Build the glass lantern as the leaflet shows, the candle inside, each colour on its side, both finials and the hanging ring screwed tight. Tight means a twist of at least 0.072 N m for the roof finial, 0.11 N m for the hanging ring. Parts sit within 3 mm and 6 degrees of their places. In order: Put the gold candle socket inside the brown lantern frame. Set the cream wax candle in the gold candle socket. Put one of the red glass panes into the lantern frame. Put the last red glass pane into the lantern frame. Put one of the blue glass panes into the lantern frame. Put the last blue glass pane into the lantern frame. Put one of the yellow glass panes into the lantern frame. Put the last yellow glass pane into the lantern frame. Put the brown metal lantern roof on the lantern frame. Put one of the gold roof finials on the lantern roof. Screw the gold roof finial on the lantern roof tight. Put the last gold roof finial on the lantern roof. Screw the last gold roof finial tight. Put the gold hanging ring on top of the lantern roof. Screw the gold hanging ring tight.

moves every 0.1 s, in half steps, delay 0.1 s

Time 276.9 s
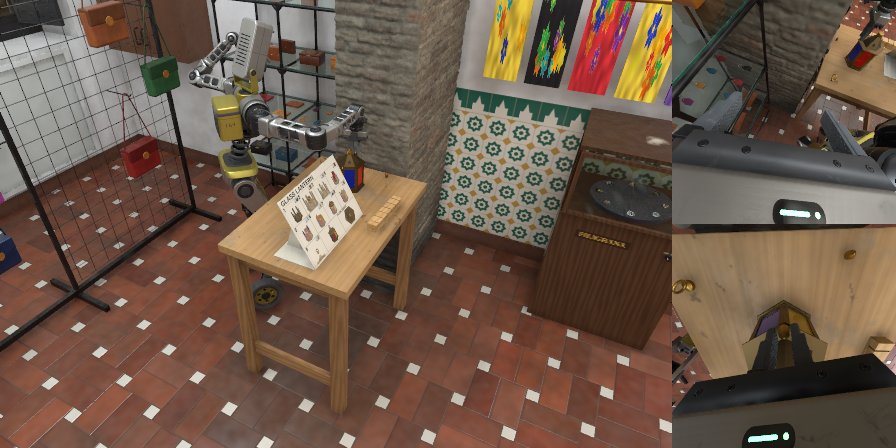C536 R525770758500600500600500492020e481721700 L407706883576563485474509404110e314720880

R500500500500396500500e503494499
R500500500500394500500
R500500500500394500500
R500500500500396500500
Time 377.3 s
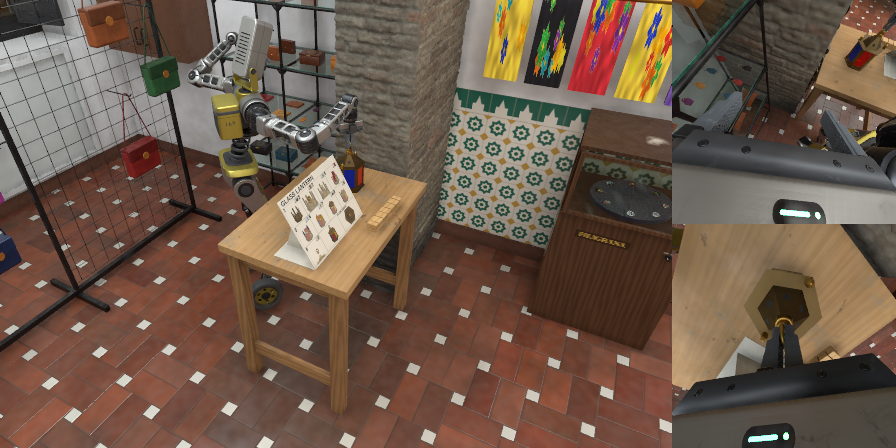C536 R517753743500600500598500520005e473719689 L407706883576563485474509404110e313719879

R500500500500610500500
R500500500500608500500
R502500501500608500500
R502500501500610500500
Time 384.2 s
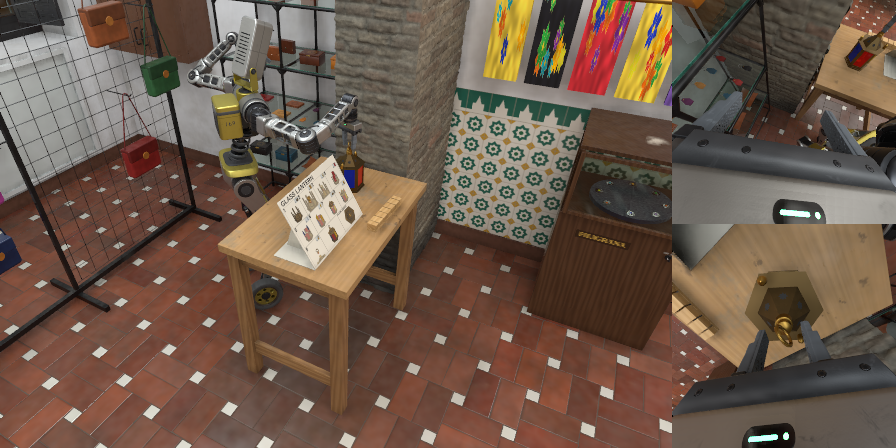C536 R517753743500600500433500574046e473719689 L407706883576563485474509404110e313719879

hold
R500500500500500500497
hold
R500500500500500500497
hold
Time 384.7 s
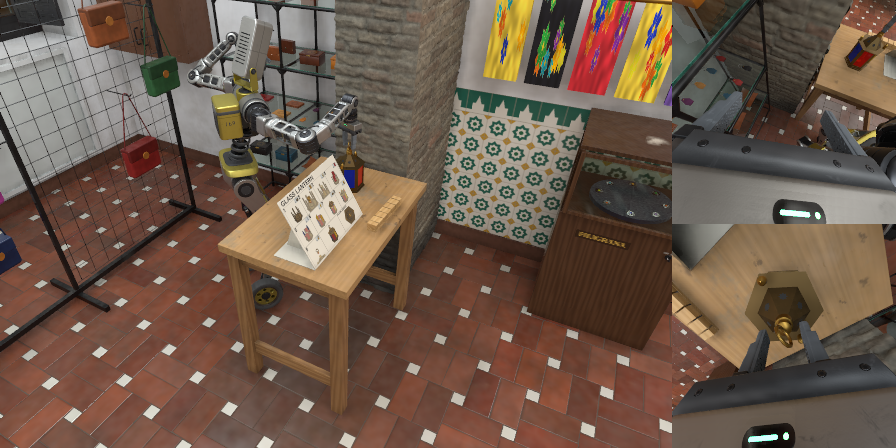C536 R517753743500600500433500574043e473719689 L407706883576563485474509404110e313719879

R500500500500500500497
hold
R500500500500500500497
hold
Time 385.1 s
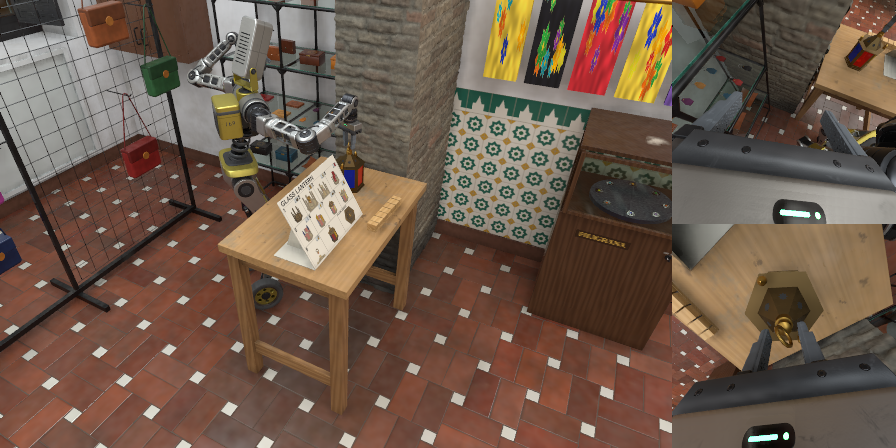C536 R517753743500600500433500574034e473719689 L407706883576563485474509404110e313719879

R500500500500500500497
hold
R500500500500500500497
hold
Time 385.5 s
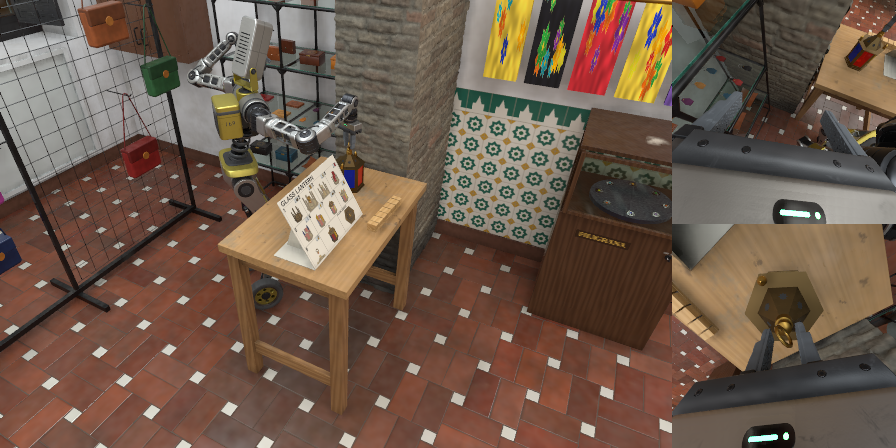C536 R517753743500600500433500574028e473719689 L407706883576563485474509404110e313719879

R500500500500500500497
hold
R500500500500500500497
hold
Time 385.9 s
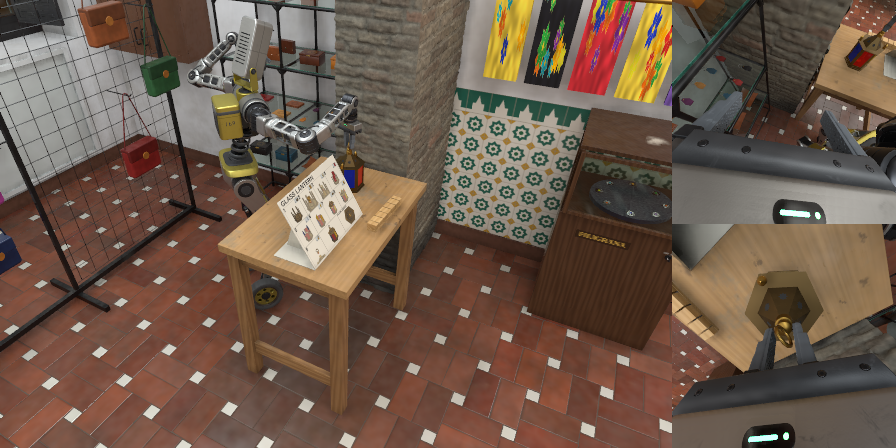C536 R517753743500600500433500574022e473719689 L407706883576563485474509404110e313719879

R500500500500500500497
hold
R500500500500500500497
hold
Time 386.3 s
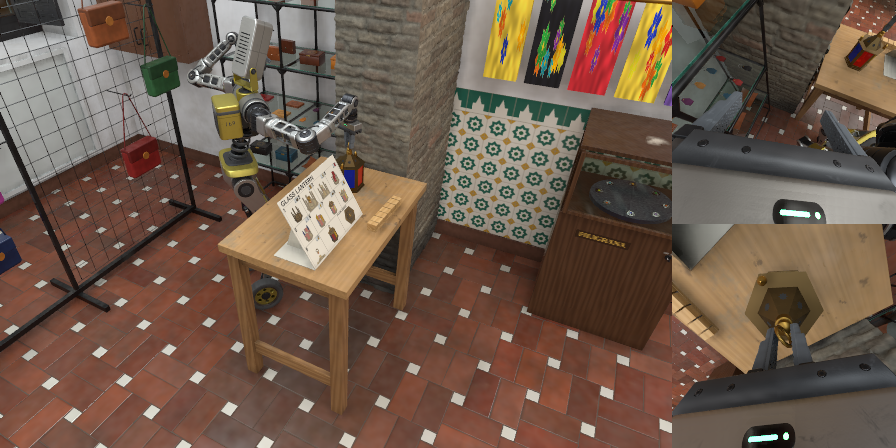C536 R517753743500600500433500574016e473719689 L407706883576563485474509404110e313719879

R500500500500500500497
hold
R500500500500500500497
hold
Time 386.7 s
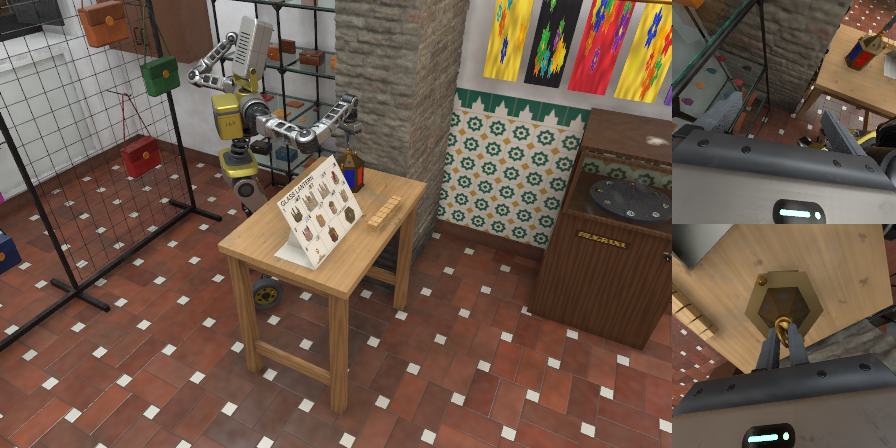C536 R517753743500600500433500574010e473719689 L407706883576563485474509404110e313719879

R500500500500500500497
hold
R500500500500500500497
hold
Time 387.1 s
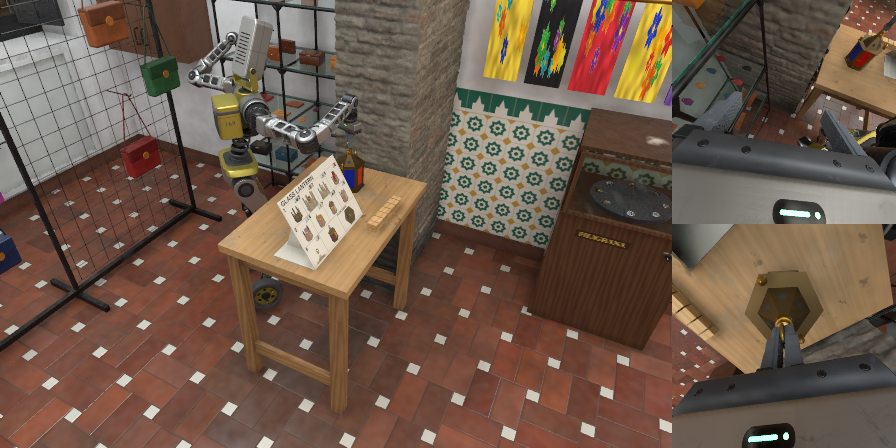C536 R517753743500600500433500574005e473719689 L407706883576563485474509404110e313719879

R500500500500524500500
R500500500500566500507
R500500500500596500500
R500500500500604500500
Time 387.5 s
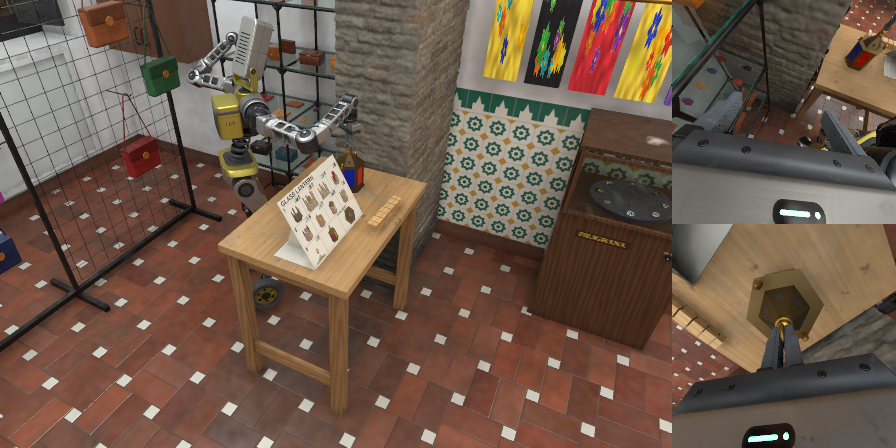C536 R517753743500600500452500588005e473719689 L407706883576563485474509404110e313719879

R500500500500606500500
R500500500500606500500e501494498
R500500500500606500500
R500500500500606500500
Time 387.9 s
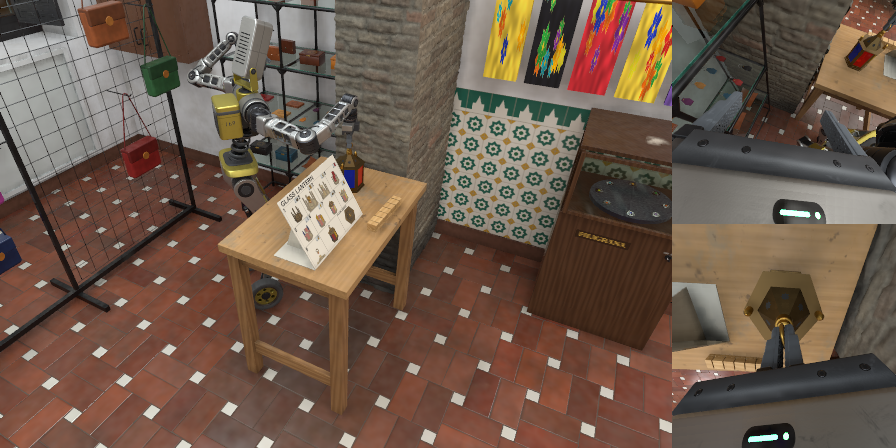C536 R517753743500600500539500592005e473719689 L407706883576563485474509404110e313719879

R500500500500606500500
R500500500500606500500
R500500500500606500500
R500500500500606500500
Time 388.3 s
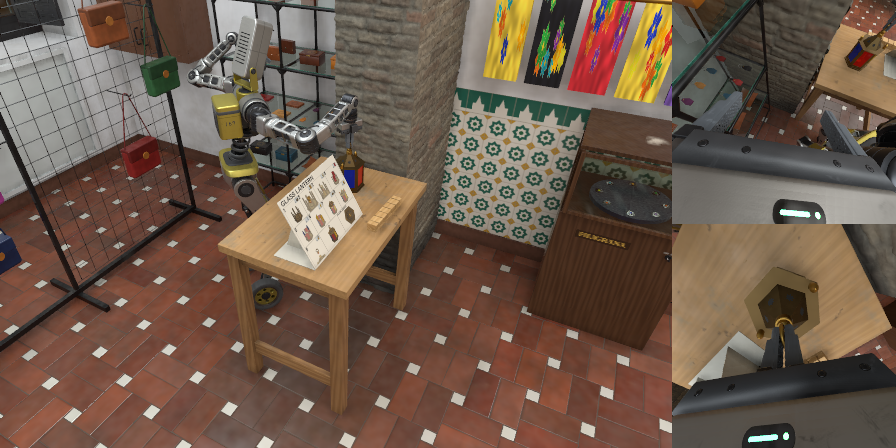C536 R517753743500600500590500544005e473719689 L407706883576563485474509404110e313719879

R500500500500590500500
R500500500500564500500e498492499 Le499500502
R500500500500546500500
R500500500500540500500
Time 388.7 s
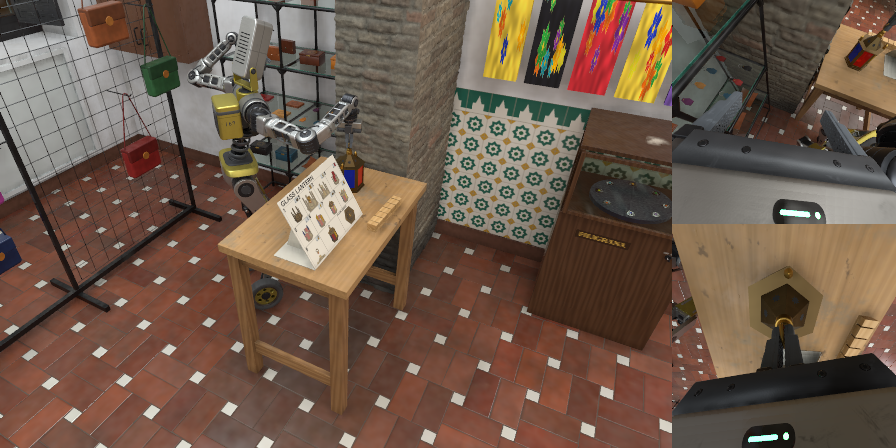C536 R517753743500600500597500476005e473718689 L407706883576563485474509404110e313719879

R500500500500540500500
R500500500500540500500
R500500500500540500500
R500500500500542500500
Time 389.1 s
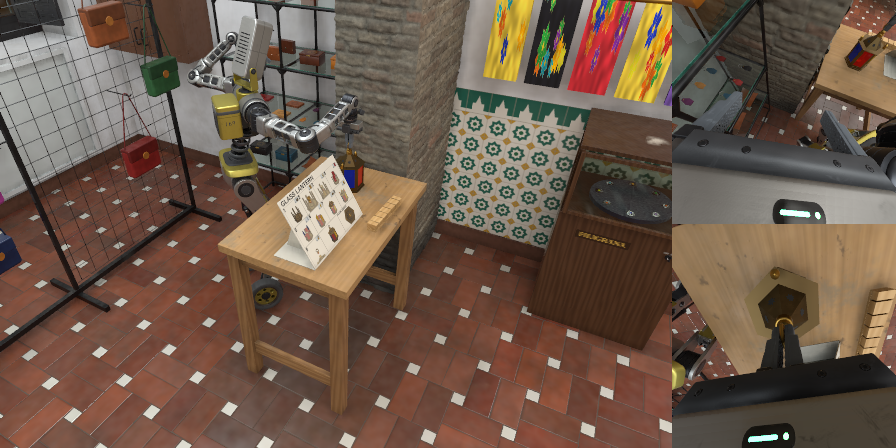C536 R517753743500600500588500452005e473719689 L407706883576563485474509404110e313719879

R500500500500532500507
R500500500500516500507
R500500500500508500507
hold
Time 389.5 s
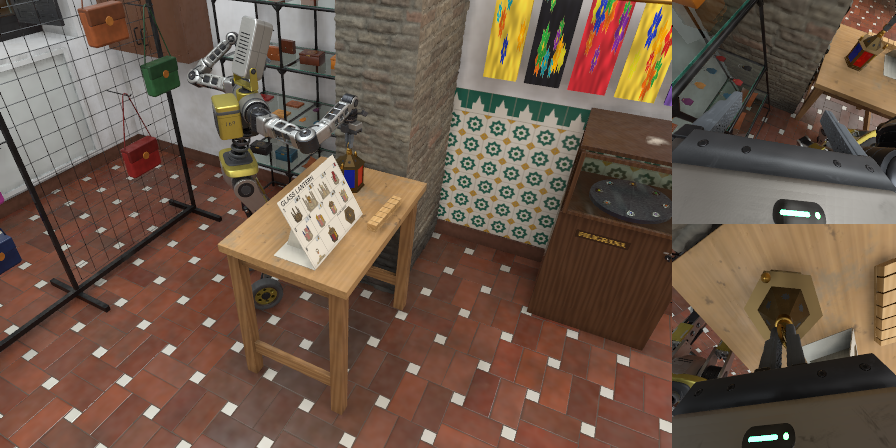C536 R517753743500600500576500435008e473719689 L407706883576563485474509404110e313719879

hold
R500500500500502500507
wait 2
R500500500500502500521
hold
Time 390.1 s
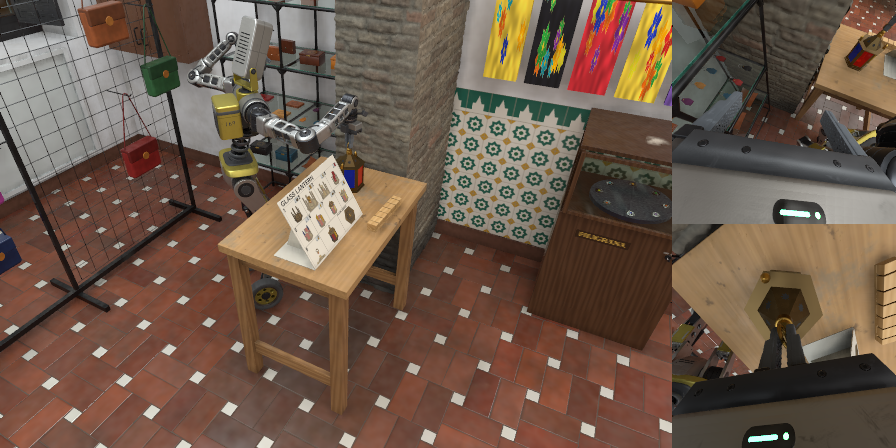C536 R517753743500600500575500434023e473719689 L407706883576563485474509404110e313719879

hold
hold
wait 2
R500488500e503506506 Le502506508
R500474500
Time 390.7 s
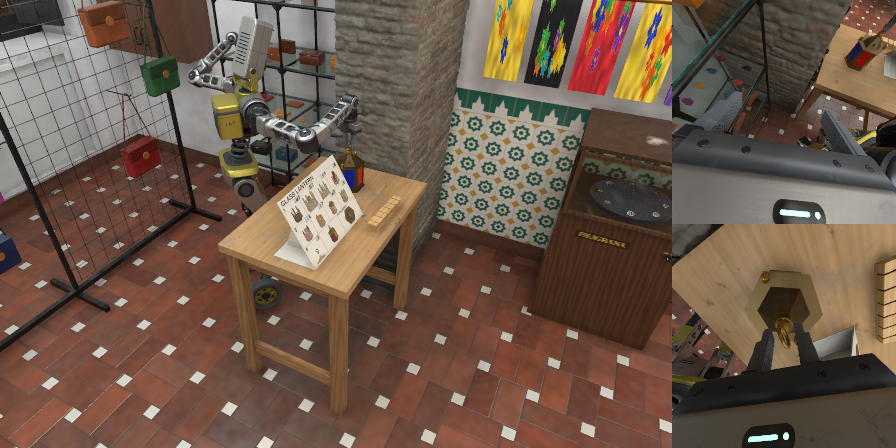C536 R517753743500600500575500434030e473719689 L407706883576563485474509404110e313719879

R498458503
R492448509501502498540e505474507
R479456525505506496500e501474503
R464472542507508492500
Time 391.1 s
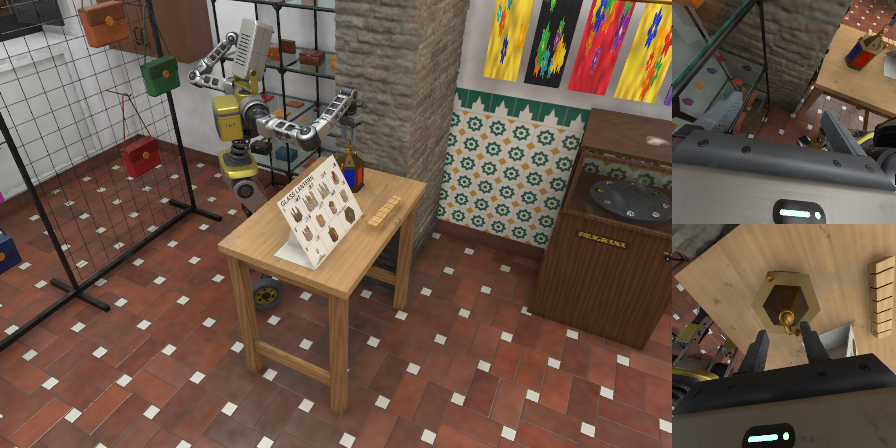C536 R514742746502600501573500432070e474715691 L407706883576563485474509404110e314720880

R453488558509510489500
R443498566510512487500
R438504571511514488500
R437504572512514486500
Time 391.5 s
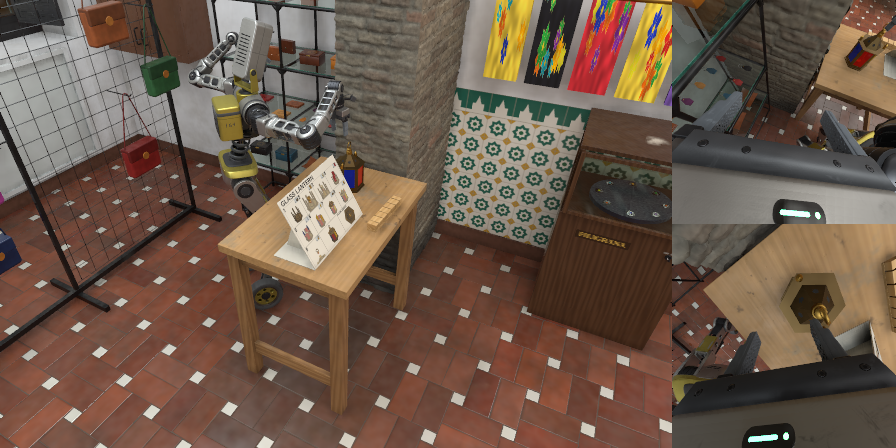C536 R504741757510599507568498426070e475715691 L407706883576563485474509404110e314720880

R439504573512514486500
R440504572511514488500
R442502568511514488500e526484538
R449502560510512490500e525480537
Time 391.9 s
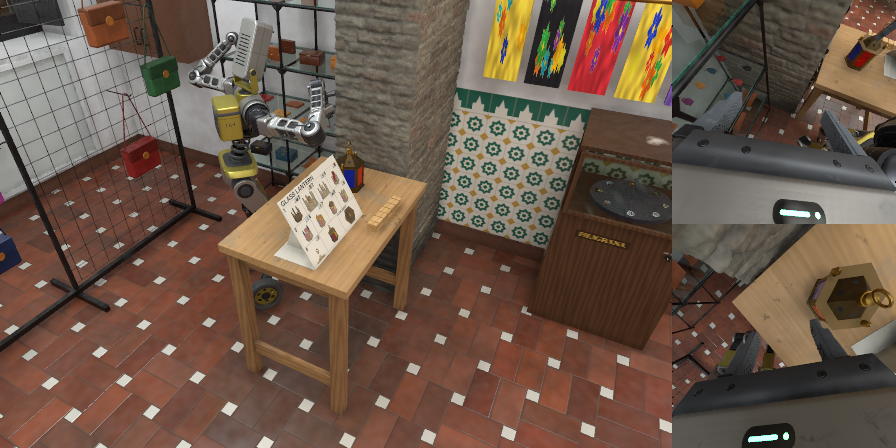C536 R489742775523596515558498419070e480713699 L407706883576563485474509404110e314720880

R462502542508508493500
R478502526505506496500
R490502513
hold
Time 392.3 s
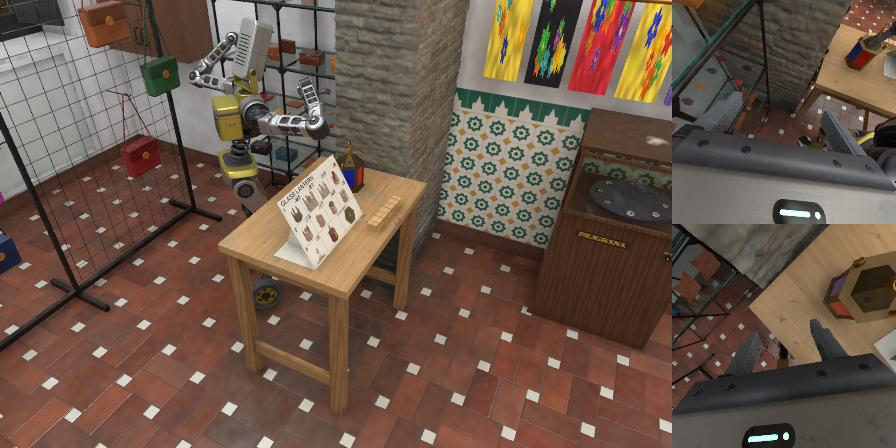C536 R483742782528595517554499416070e483710705 L407706883576563485474509404110e314720880

hold
hold
hold
hold
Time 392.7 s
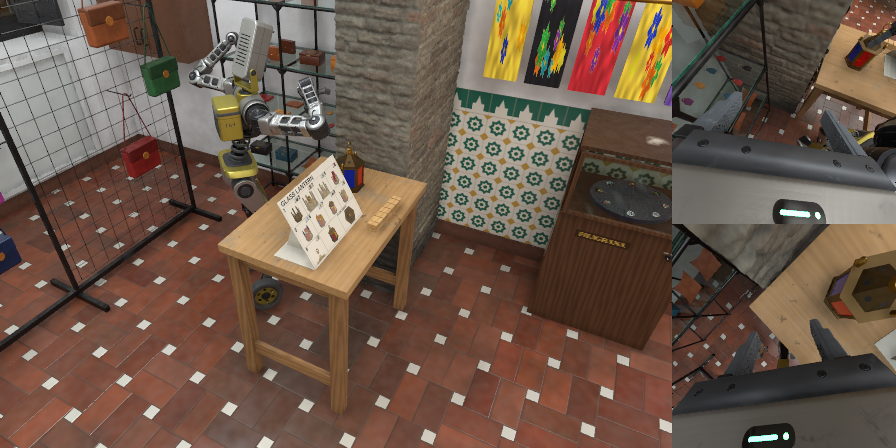C536 R483742782527595517554500416070e483710705 L407706883576563485474509404110e314720880

hold
hold
hold
hold
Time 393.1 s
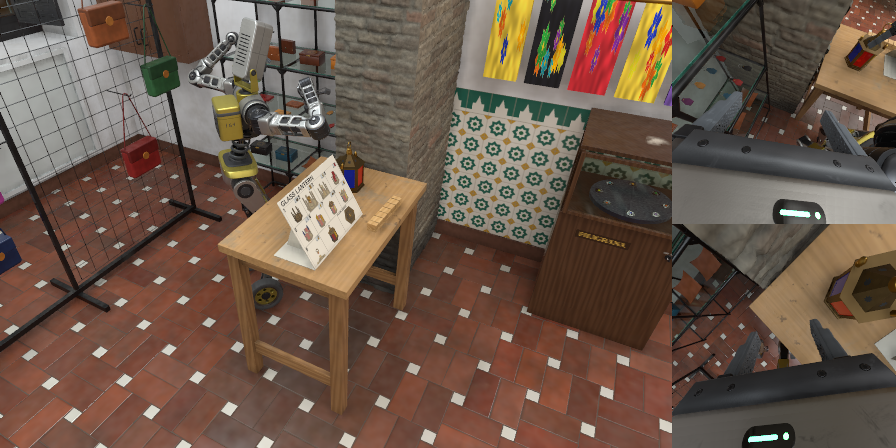C536 R483742782527595517554500416070e483710705 L407706883576563485474509404110e314720880

done
